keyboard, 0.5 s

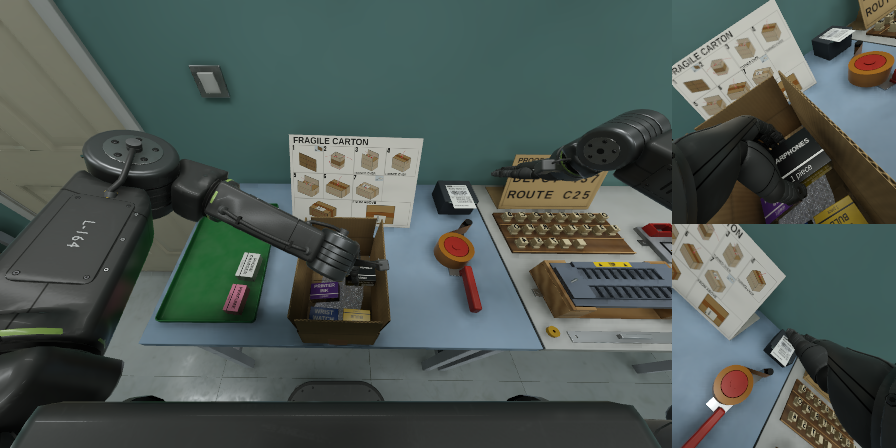R 399 387 370, 0 99 -17, 1 17 99, 24, tips 47 87 62, 22 120 81, 3 129 86, -15 119 85, -33 104 70. L 47 516 258, 20 96 -18, -6 -17 -98, 51, tips 13 -8 104, 17 -71 106, 3 -71 105, -10 -71 102, -23 -67 92. Base. Head 0 52. Camera 1530, 0 79 61, 100 0 0

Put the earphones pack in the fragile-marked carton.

L> f87 x15
